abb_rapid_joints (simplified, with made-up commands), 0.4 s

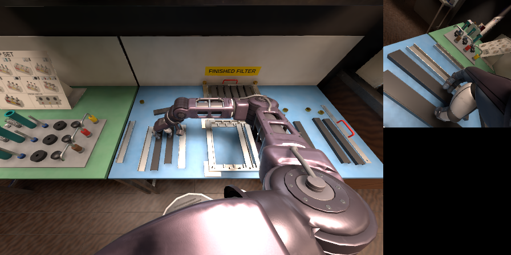R joints 62 38 -82 107 68 -50 -3, 448 -7 54, 0 0 -100, 35 94 0, 37, tips 12 14 104, 20 64 105, 5 64 105, -8 33 56, -18 33 50. Torso joints 665. Base. Head -20 56. Camera 118 -26 574, 53 -19 -83, -34 -94 0
MoveAbsJ [61.9,38.3,-81.8,106.7,68.1,-50.2,-2.9], v10, fine, tool0;
g_MoveTo 36.6;
Set_thumb [12.2,14.5,104.0];
Set_index [19.5,63.6,105.3];
Set_middle [5.4,63.6,105.0];
Set_ring [-8.2,33.5,55.7];
Set_little [-18.0,32.8,49.8];
Set_torso [664.9];
Set_base [0.0,0.0,0.0];
Set_head [-20.0,55.9];

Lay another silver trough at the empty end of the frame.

MoveAbsJ [64.9,19.3,-82.7,88.8,67.2,-51.1,-1.7], v300, fine, tool0;
g_MoveTo 36.5;
Set_thumb [12.1,14.2,104.0];
Set_index [20.3,63.3,105.2];
Set_middle [5.4,63.0,105.0];
Set_ring [-8.2,33.5,55.4];
Set_little [-17.6,32.8,49.6];
Set_base [0.0,0.1,0.0];
Set_head [-19.9,55.9];
